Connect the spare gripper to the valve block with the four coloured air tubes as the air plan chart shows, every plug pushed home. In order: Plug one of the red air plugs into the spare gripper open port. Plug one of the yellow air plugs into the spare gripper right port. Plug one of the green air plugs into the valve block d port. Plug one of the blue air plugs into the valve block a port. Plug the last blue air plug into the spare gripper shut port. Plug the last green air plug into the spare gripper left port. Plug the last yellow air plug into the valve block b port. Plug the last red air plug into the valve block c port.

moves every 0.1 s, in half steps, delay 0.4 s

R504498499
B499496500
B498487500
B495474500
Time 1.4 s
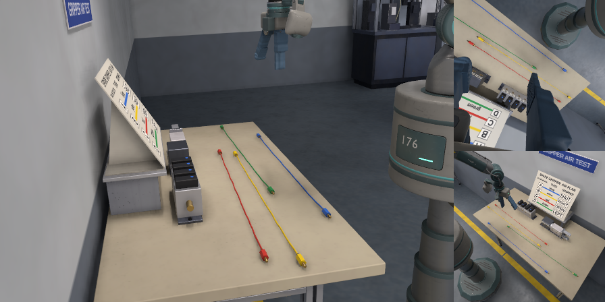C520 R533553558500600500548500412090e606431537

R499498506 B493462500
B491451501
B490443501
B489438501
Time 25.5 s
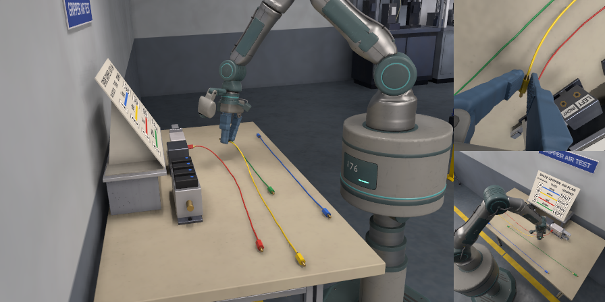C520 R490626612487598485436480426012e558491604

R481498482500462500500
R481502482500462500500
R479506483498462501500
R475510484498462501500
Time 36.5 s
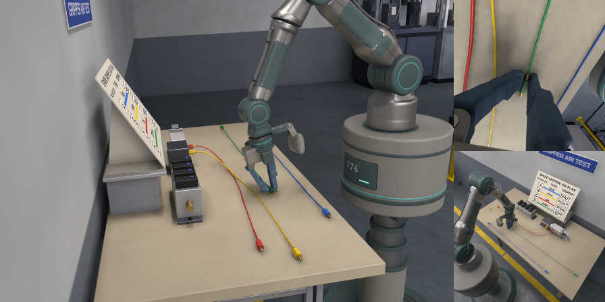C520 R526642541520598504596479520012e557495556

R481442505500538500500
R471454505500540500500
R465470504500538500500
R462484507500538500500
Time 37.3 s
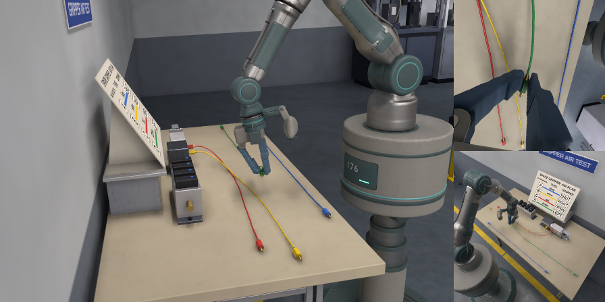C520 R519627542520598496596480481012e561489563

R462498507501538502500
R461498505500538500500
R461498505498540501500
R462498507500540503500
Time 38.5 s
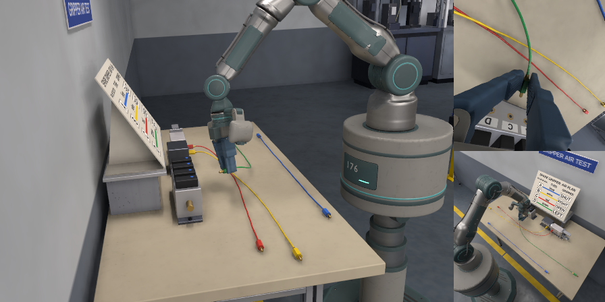C520 R494628546511598482550479416012e553496570

R474500495501516502500
R486498495501508502500
R495498496
hold
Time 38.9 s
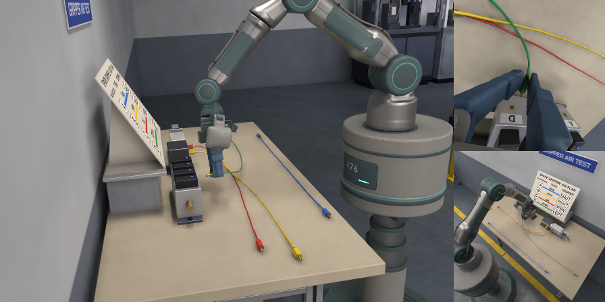C520 R483632546505598480522479405012e548502570

hold
hold
hold
hold
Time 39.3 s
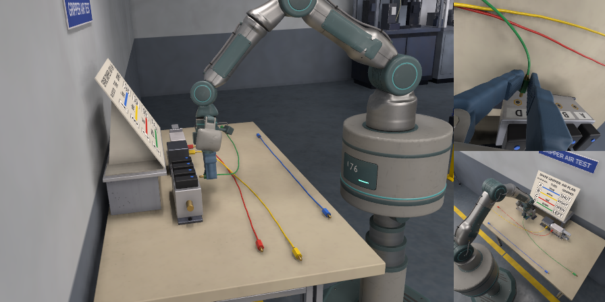C520 R480632545503598480517480404012e547503570

R497496502
R494494505
R494496502499500498500
R494496499
R493498498
R493498498
R492498496
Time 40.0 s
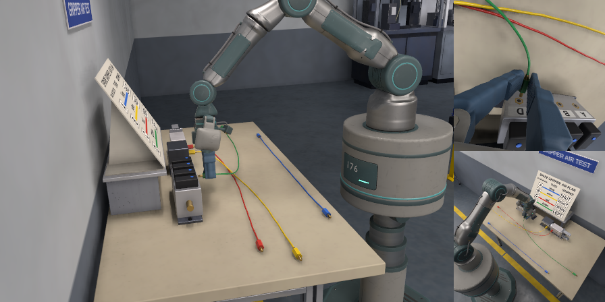C520 R479632546504598480518480404012e546504570

R492496496
R492498496
R489498499
R486498498
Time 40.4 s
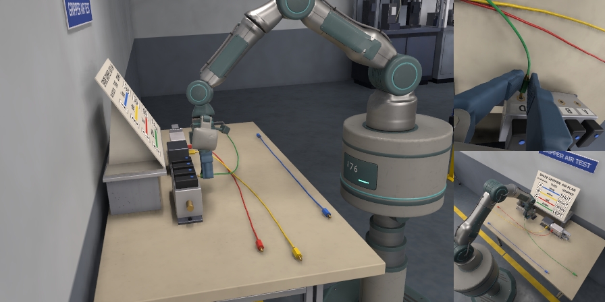C520 R477632546504598480517479404012e545505570

R482498496
R482498496
R480498497
R485498497
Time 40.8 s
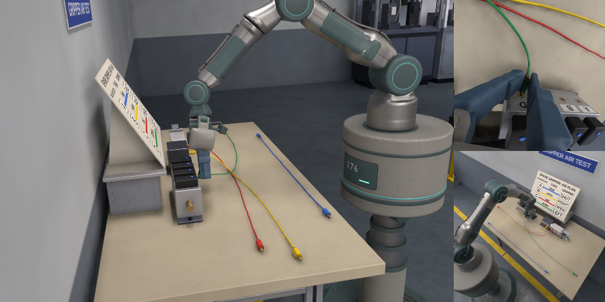C520 R475632545504598480518479404012e544506570

hold
R494498499
R500498500
R503498500
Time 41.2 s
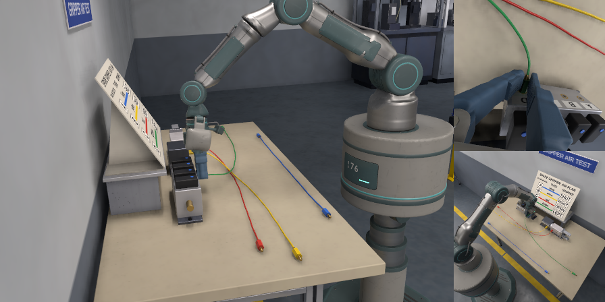C520 R473631545505598480517479404011e543509570

R506498501
R507498502
hold
hold
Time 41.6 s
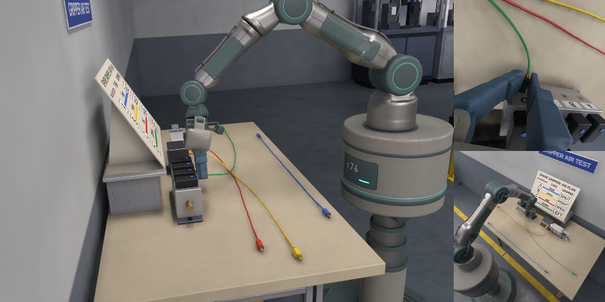C520 R473632545504598480517479404011e543508570

R506498501502500499510
R506498501502500499508
hold
hold
hold
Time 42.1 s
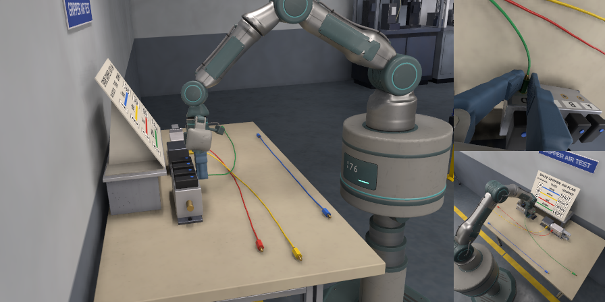C520 R473632545504598479518479404011e544507570

R504498502
hold
hold
R504494502
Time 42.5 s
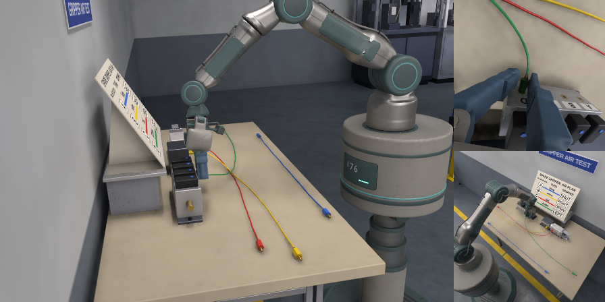C520 R474632545504598480518479404020e544507570

R504488502
R508476501
R514468502
R531468501501490502500
R547474499500480500510
R567482491500470500500
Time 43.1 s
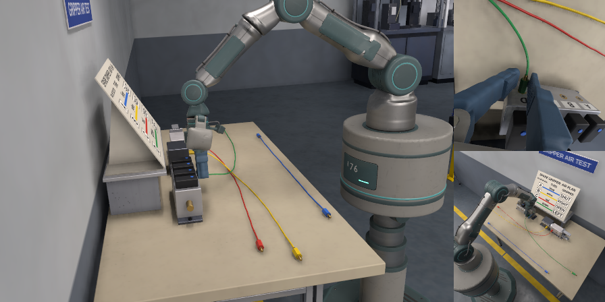C520 R474630545505598480518480404020e545506570

R581490483500462500500
R592494472500460500500
R594496465500460500500
R589498462500460497500
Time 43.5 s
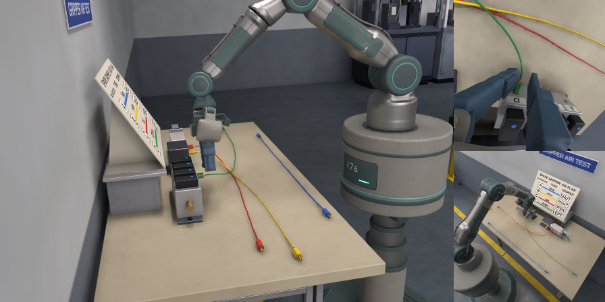C520 R483625545506598481530480407023e550499570

R582498459500460497500
R577498458499460498500
R575498457500460500500
R575498457500460500500
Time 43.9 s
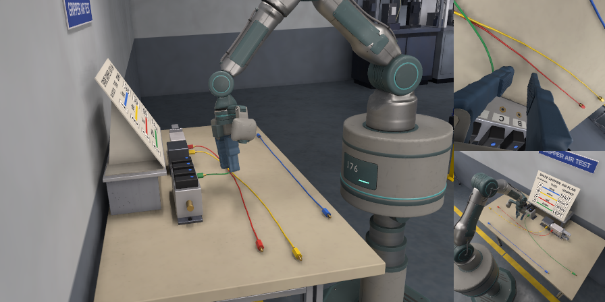C520 R502624538511598484556480420030e558491565

R575496457500460500500
R574498458499460498500
R574498458499460498500
R575498460500460497500
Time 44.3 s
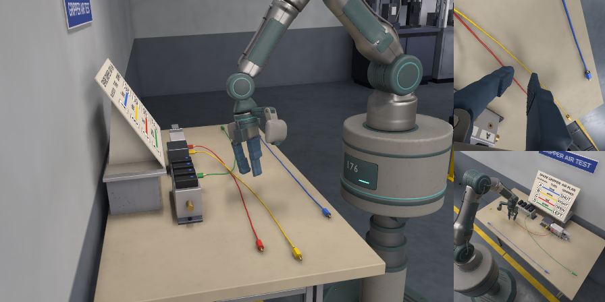C520 R517624529515598488577480440030e564487559

R575498460500462500500
R574500458500462500500
R572504459499460498500
R568512460499460498500
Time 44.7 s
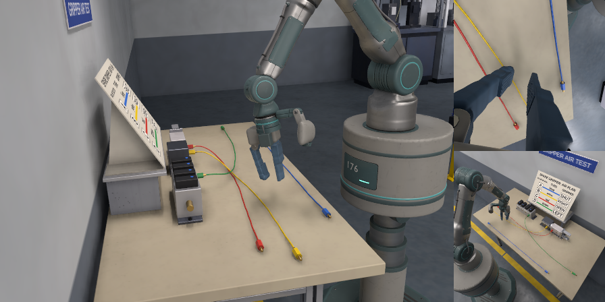C520 R533624520519598493592480465030e571485552

R566518464499460498500
R560518469499460498500
R547518476499462498500
R533514484499466498500
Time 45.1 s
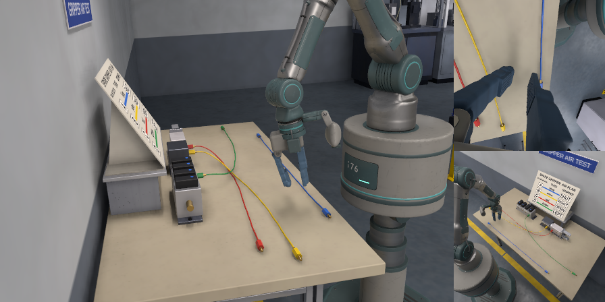C520 R548626511520598499598480493030e577484545

R520510490500472500500
R512504496500484500500
R506502501500492500500
hold
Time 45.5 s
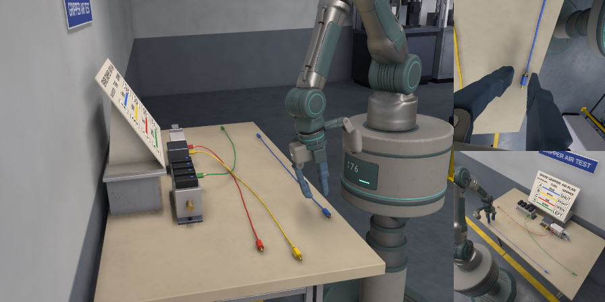C520 R558630505520598504596480520030e581485537

R501498502
hold
hold
hold
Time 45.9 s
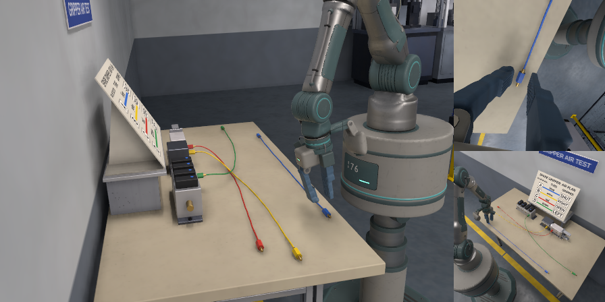C520 R559631504519598506594480528030e581486536

hold
R500498503
R498498504
hold
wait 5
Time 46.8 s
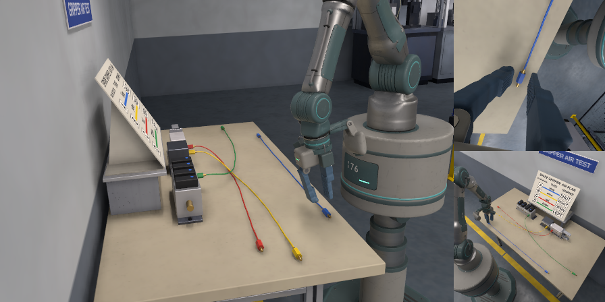C520 R559631504519598506594480528030e581486536

R504508499499506498490
R505520496499512498500
R505530494500516500500
R505532494500516500500
R505530496
R500526500
R498520501
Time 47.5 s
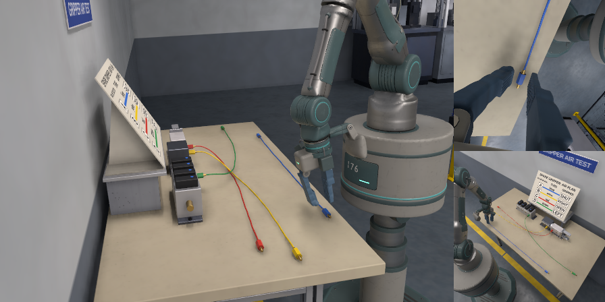C520 R559635503520598504595479521019e579489534

R500514503
R501506502
hold
R501500502500502500480
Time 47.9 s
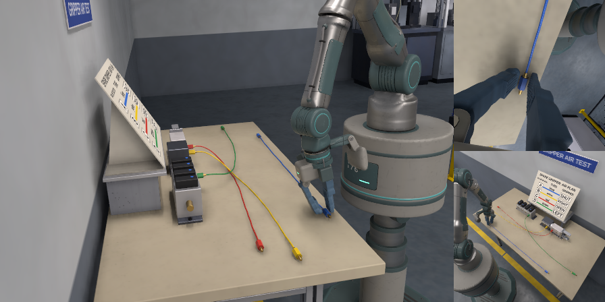C520 R560641503521598504596479517020e576493531

hold
hold
hold
hold
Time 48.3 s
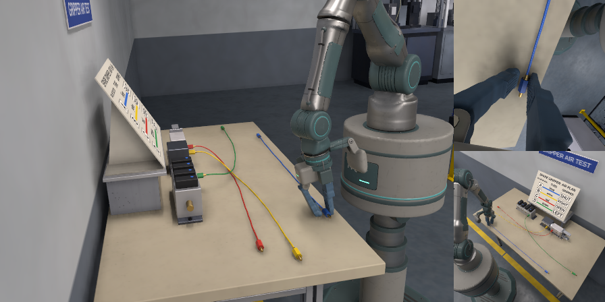C520 R560642503521598504596479517020e576493530

hold
hold
hold
R501496502
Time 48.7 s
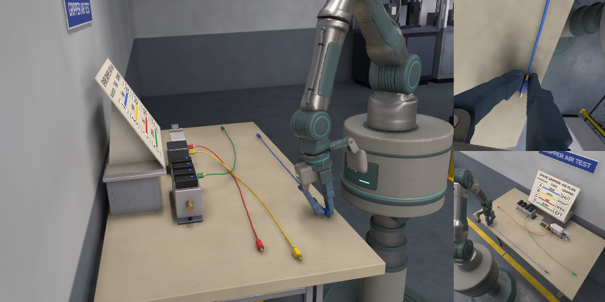C520 R560642503521598504596479517012e576493530

R501488502498502501500
R497468502498512501500
R490450503500524500500
R476442506499532498500
R465444507499536498500
R449454509500538500500
R439468509500538500500
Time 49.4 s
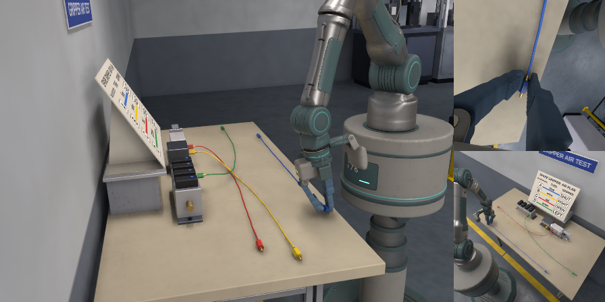C520 R559636503520598501598479508012e578489534

R433484511500538500500
R433492511500538500500
R433496511501538502500
R432498510501538502500
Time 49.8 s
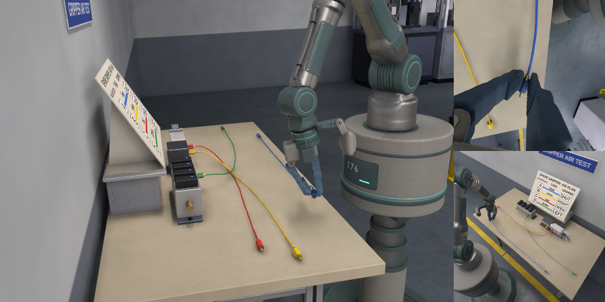C520 R550628504521598496597479485012e578485540

R432498510500538503500
R433498511498538501500
R431496513498538501500
R433498511500538500500
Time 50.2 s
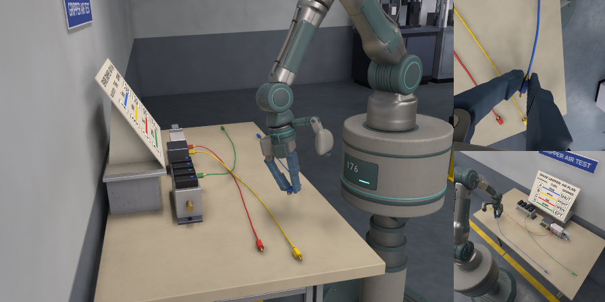C520 R534627506519598490587479455012e571488545

R432498510501538502500
R432500510501538502500
R432502510500538503500
R433506509500538503500
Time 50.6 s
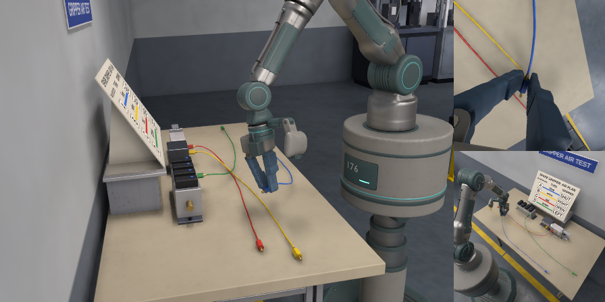C520 R519627508516598485571478433012e564492548

R436512506500538503500
R437514503498538501500
R442514500500538500500
R448510498501534502500
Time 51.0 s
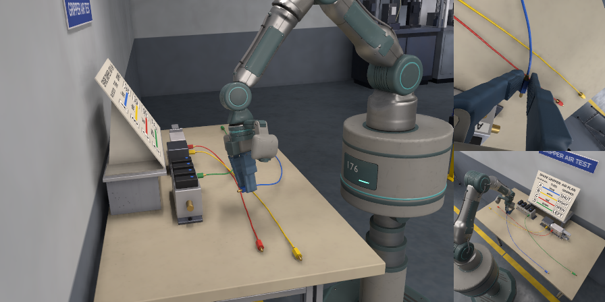C520 R504628510510598482549479416012e558496551

R461506495500526503500
R474502495500516503500
R485498497500508503500
R493498498
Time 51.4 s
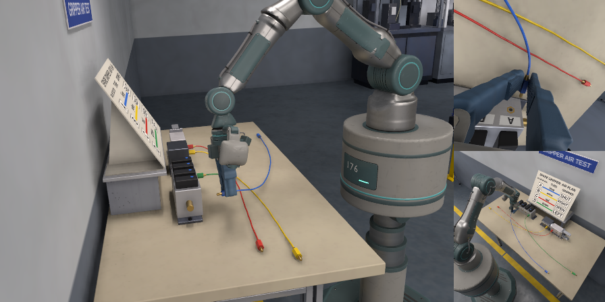C520 R492631510506598480525479405012e553503551

hold
hold
hold
hold
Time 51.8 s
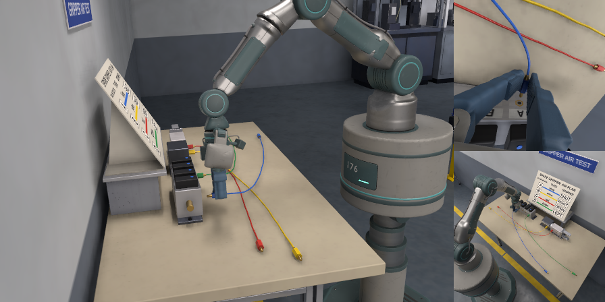C520 R487632510503598479518479404012e551504551

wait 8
R495496496500500497500
R488494494
R485496497
R489496499
R492498499
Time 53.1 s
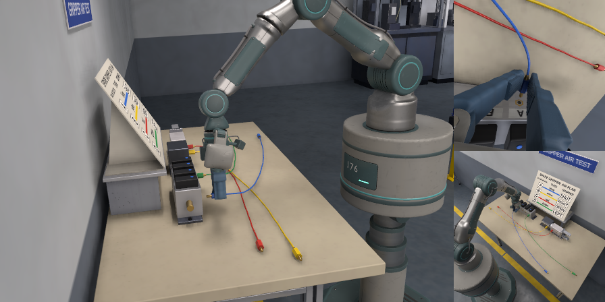C520 R487632509503598479518479404012e551505551

R490498497
R489498499
R489498499
R488498497
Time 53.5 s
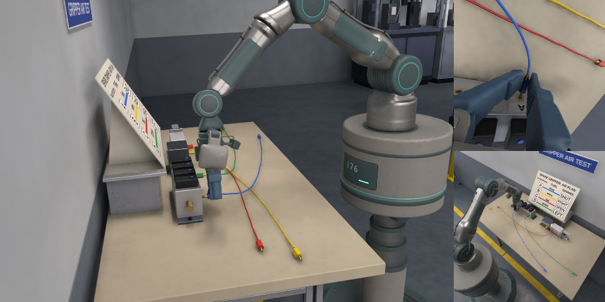C520 R484631509504598479517479404012e549507550

R482498496
R482498496
R482498496
R485498497
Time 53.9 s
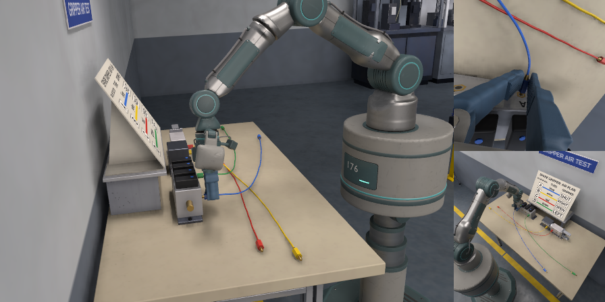C520 R482631508504598480517479404012e548509550

hold
R494498499
R500498500
R504498499
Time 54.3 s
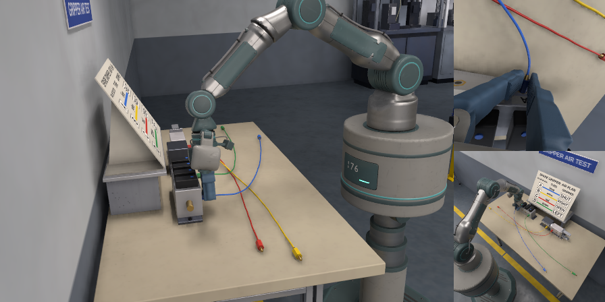C520 R480632508505598480517479404011e547511550

R508498501
hold
hold
R507496502500500500510
R507496502500500500508
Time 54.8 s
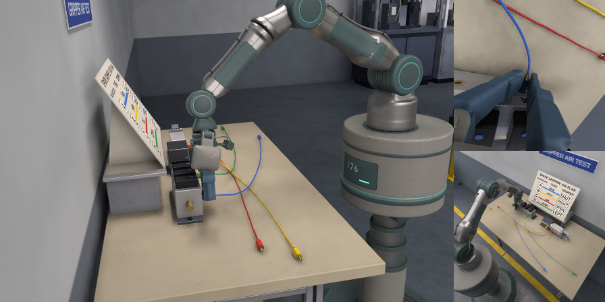C520 R480632508504598480517479404011e548510550

hold
hold
R503498500
hold
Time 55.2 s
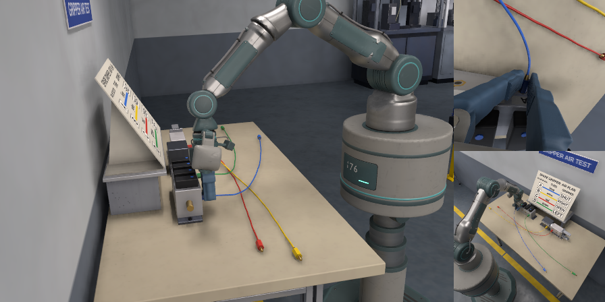C520 R480632508503598479518479404014e548509550

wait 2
R501492502
R503488500
R507478502
R514470505
R524468512500508500500
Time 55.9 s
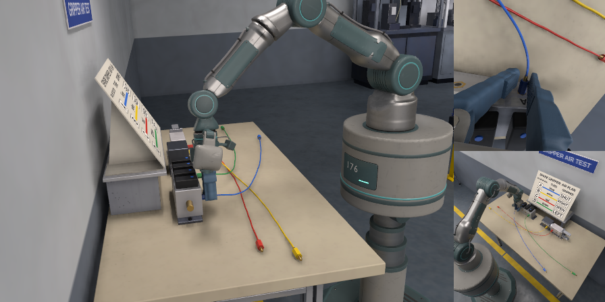C520 R481632508504598479517479404020e548509550

R537474522500516500510
R547482545500524500500
R551488566500530500500
R548494589499532498500
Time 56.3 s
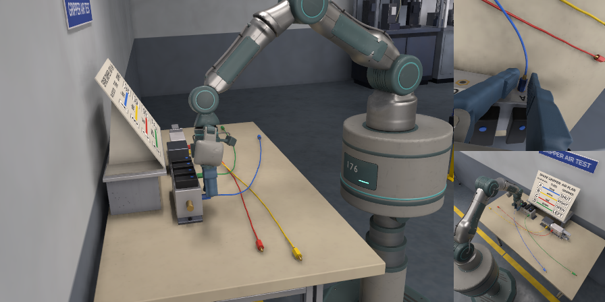C520 R482627509503598479517479404020e551504552

R545498601500532497500
R536500609502532499500
R528498608503532500500
R525498607500532500500
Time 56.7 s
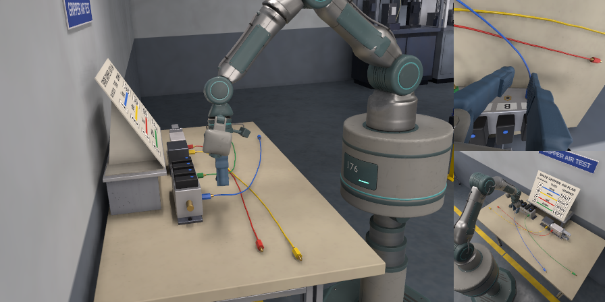C520 R492624519499598479498479402030e558493559

R522498607500530500500
R520498608502530499500
R522498607502532499500
R522498607503532500500
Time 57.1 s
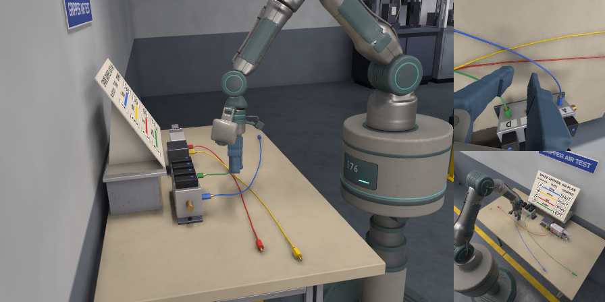C520 R498624539495598479478479405030e561488567

R523498608503532500500
R520498608503532500500
R520498608502532499500
R523498608502532499500
